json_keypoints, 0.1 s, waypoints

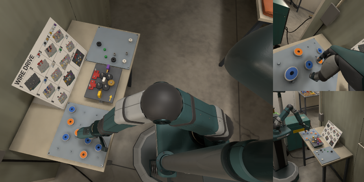R 70 528 922, 0 0 -100, 4 100 0, 31, tips 15 15 125, 15 78 125, 6 44 74. Base. Camera -61 329 1827, 39 -5 -92, -2 -100 5
{"arm": {"points": [69.0, 527.9, 1041.5, 68.5, 502.3, 921.6, 70.6, 552.8, 921.5], "thumb": [15.0, 15.2, 124.6], "index": [15.1, 78.0, 125.3], "middle": [6.1, 43.5, 74.3]}, "base": [0.0, 0.0, 0.000]}

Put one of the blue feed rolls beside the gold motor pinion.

{"arm": {"points": [68.4, 527.8, 1041.5, 67.7, 502.7, 921.4, 69.8, 553.4, 921.5], "thumb": [15.1, 15.1, 124.6], "index": [15.1, 78.1, 125.2], "middle": [6.2, 43.7, 73.8]}, "base": [-0.7, 0.0, 0.000]}
